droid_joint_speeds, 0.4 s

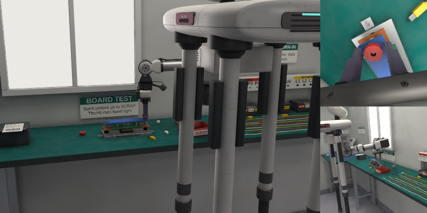R joints 38 98 -88 118 98 -88 5, 640 155 88, 1 -1 -100, -97 26 -1, 38. Torso joints 587. Base. Camera -933 565 520, 93 -28 -23, -29 -96 1

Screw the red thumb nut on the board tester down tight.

[-0.01, -0.10, 0.06, 0.00, -0.06, -0.10, -2.10, 0.66, 0.000, 0.000, 0.000, 0.000]
